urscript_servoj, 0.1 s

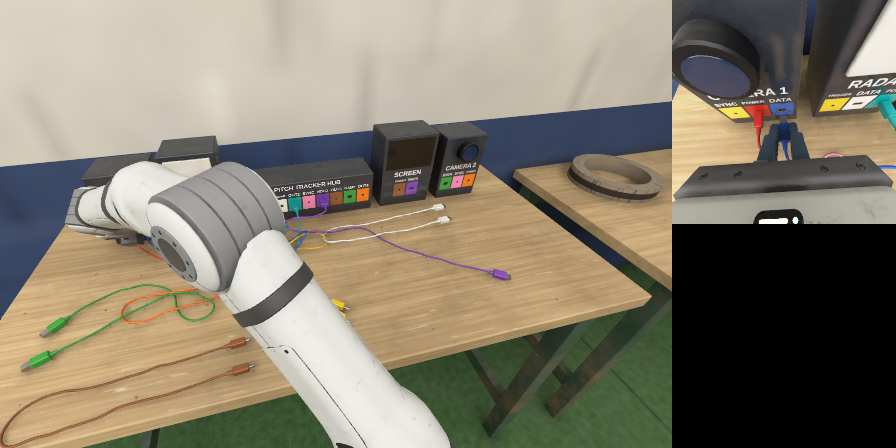R joints -44 38 77 -47 38 73, 667 444 60, 69 4 -72, 5 -100 -1, 15. Torso joints 335. Base. Head -12 38. Camera 9 133 530, 77 -16 -61, -20 -98 0
servoj([-0.7667, 0.6672, 1.3494, -0.8223, 0.6664, 1.2662])
rq_move(221)
set_torso([0.335])
set_base([0.000, 0.000, 0.0000])
set_head([-0.2023, 0.6588])

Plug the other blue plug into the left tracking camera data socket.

servoj([-0.7662, 0.6758, 1.3315, -0.8127, 0.6792, 1.2481])
rq_move(255)
set_base([0.000, 0.000, -0.0006])
set_head([-0.2011, 0.6593])
